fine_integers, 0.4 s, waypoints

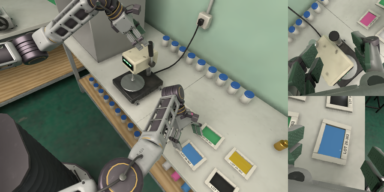R 732 -347 78, -6 -67 -74, -100 9 0, 112. L 764 50 370, 57 -24 -78, -48 -87 -9, 68. Camera 360 -425 778, 42 44 -79, 77 -64 5
73185,-34685,7796,16942,-18611,6631,11190,76396,5029,37047,27910,-7645,9984,6772

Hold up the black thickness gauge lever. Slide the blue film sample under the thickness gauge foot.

73205,-35051,5972,17032,-18542,6650,11194,77959,4314,35071,27979,-7519,9924,6773
